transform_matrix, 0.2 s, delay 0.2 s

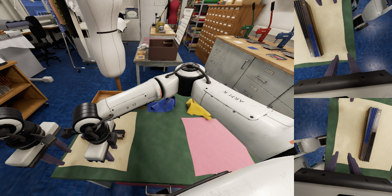R 335 74 833, 0 0 -100, 94 -34 0, 38. L 382 273 832, 0 0 -100, -94 33 0, 36. Base. Head -17 43. Camera 149 -25 1298, 70 -22 -68, -30 -95 0
right matrix: 0.339 0.941 0.004 0.335 0.941 -0.339 -0.001 0.074 0.000 0.004 -1.000 0.833; gripper: 0.038
left matrix: -0.330 -0.944 0.001 0.382 -0.944 0.330 0.000 0.273 -0.001 -0.001 -1.000 0.832; gripper: 0.036
base: 0.000 0.000 0.000
head: -0.301 0.752

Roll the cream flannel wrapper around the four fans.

right matrix: 0.339 0.941 0.004 0.315 0.941 -0.339 -0.001 0.070 0.000 0.004 -1.000 0.810; gripper: 0.035
left matrix: -0.331 -0.944 0.001 0.381 -0.944 0.331 -0.003 0.260 0.002 -0.002 -1.000 0.809
